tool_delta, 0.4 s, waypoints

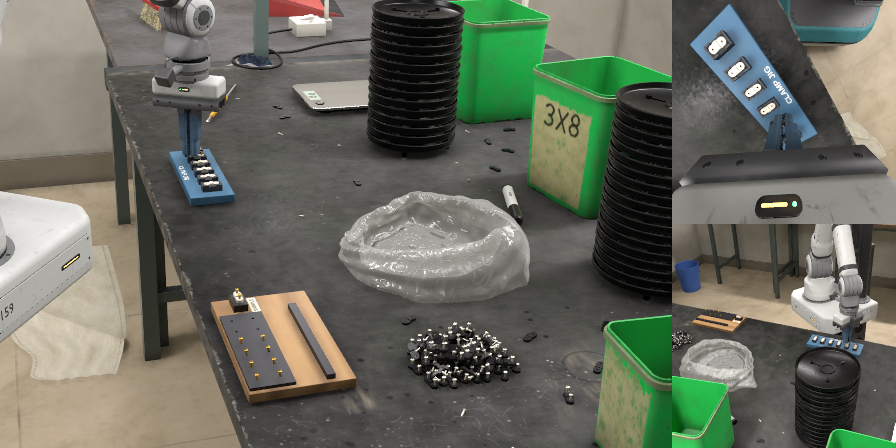R -224 581 1560, 0 100 0, -98 0 20, 4. Camera 1385, 1 42 91, 100 -3 0

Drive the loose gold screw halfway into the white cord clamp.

R498505502500500583496
